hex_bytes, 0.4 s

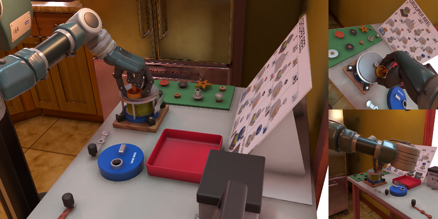R -111 442 835, 0 100 0, 100 0 6, 36, tips 14 20 124, 24 71 125, 6 70 126, -10 42 56, -22 42 51. Base. Camera 554, -3 52 85, 100 6 0

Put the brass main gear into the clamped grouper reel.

80A8047E8800800800A387E76E983E80F88281C80388782A800800800800800800800800800
